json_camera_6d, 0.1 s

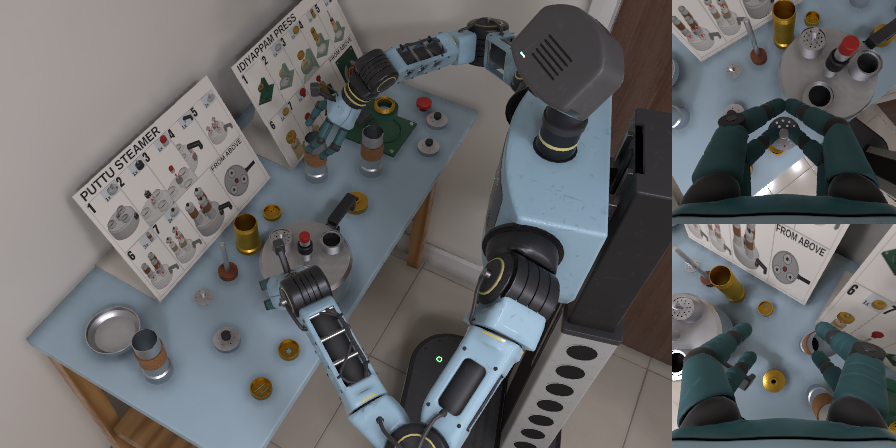R -42 -191 1496, -56 52 64, -2 -79 62, 65, tips 19 -41 131, 19 41 131, -19 41 131, -19 -41 131. L -101 121 1295, -24 6 97, 92 -31 25, 0, tips 19 8 130, 19 -6 130, -19 -12 131, -19 12 131. Base. Camera 2022, 0 -62 -79
{"right": {"position": [-0.042, -0.191, 1.496], "rotation": [-0.826, -0.336, -0.453, -0.019, -0.786, 0.618], "gripper": 0.065, "thumb": [0.019, -0.041, 0.131], "index": [0.019, 0.041, 0.131], "middle": [-0.019, 0.041, 0.131], "ring": [-0.019, -0.041, 0.131]}, "left": {"position": [-0.101, 0.121, 1.295], "rotation": [-0.320, -0.947, -0.021, 0.916, -0.314, 0.251], "gripper": 0.000, "thumb": [0.019, 0.008, 0.130], "index": [0.019, -0.006, 0.130], "middle": [-0.019, -0.012, 0.131], "ring": [-0.019, 0.012, 0.131]}, "base": [0.000, 0.000, 0.000]}

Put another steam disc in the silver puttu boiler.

{"right": {"position": [-0.042, -0.191, 1.496], "rotation": [-0.826, -0.336, -0.453, -0.020, -0.785, 0.619], "gripper": 0.065, "thumb": [0.019, -0.041, 0.131], "index": [0.019, 0.041, 0.131], "middle": [-0.019, 0.041, 0.131], "ring": [-0.019, -0.041, 0.131]}, "left": {"position": [-0.076, 0.073, 1.333], "rotation": [-0.188, -0.982, 0.003, 0.972, -0.185, 0.147], "gripper": 0.000, "thumb": [0.019, 0.006, 0.129], "index": [0.019, -0.002, 0.129], "middle": [-0.019, -0.005, 0.129], "ring": [-0.019, 0.006, 0.129]}, "base": [0.000, 0.000, 0.000]}
